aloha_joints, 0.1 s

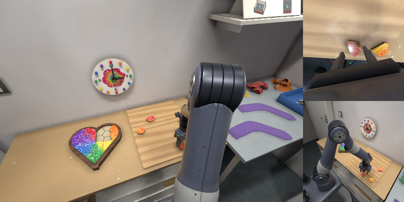R joints 30 33 105 0 43 -51, 385 -187 58, 0 1 -100, 35 -94 -1, 58. Torso joints 472. Base. Camera 22 124 710, 73 -26 -63, -34 -94 0
[0.525, 0.572, 1.829, 0.006, 0.748, -0.886, 0.53, 0.472, 0.000, 0.000, 0.000]

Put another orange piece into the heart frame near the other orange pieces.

[0.523, 0.585, 1.824, 0.005, 0.740, -0.893, 0.53, 0.472, 0.000, 0.000, 0.000]
